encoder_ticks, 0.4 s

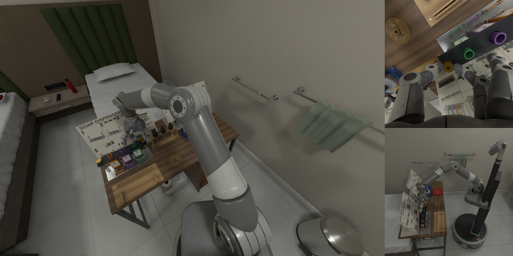R joints -21 48 32 75 -47 75 -51, 566 427 159, 1 0 -100, 8 100 1, 21, tips 0 -24 175, 30 95 176, 0 20 178, -30 94 176. Torso joints 760. Base. Camera 19 150 823, 67 -6 -74, -8 -100 0
1807,2590,2407,2904,1517,2901,1467,21,0,-24,175,30,95,176,0,20,178,-30,94,176,760,0,0,2048

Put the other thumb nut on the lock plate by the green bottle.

1807,2597,2406,2908,1517,2888,1474,6,0,-11,171,30,96,176,0,-1,170,-30,94,176,761,0,0,2048
